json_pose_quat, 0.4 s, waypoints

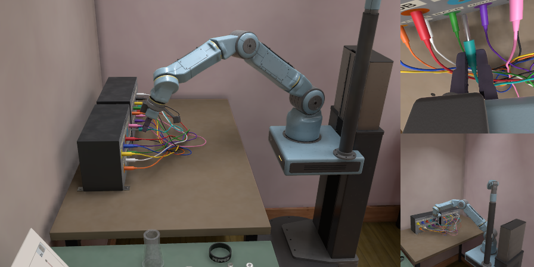R 726 235 141, 41 -1 -91, 0 -100 1, 11. Base. Camera 612 1573 748, -6 -90 -43, -100 6 1
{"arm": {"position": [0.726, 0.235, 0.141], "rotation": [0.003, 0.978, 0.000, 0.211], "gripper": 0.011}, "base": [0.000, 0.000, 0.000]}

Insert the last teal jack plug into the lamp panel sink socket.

{"arm": {"position": [0.732, 0.236, 0.130], "rotation": [0.002, 0.977, 0.001, 0.212], "gripper": 0.000}, "base": [0.000, 0.001, 0.000]}
